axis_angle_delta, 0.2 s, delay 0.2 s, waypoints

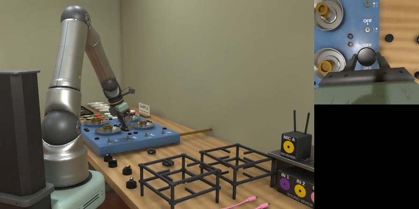R 550 56 967, 29 -21 -94, -57 -82 1, 58. Base. Camera -657 -598 1307, 91 38 -17, 38 -93 -1

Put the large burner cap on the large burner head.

position: 6.6 10.2 2.5; rotation: 0.00 -0.01 1.00 19.0; gripper: 5.0
base: 0.0 0.0 0.1
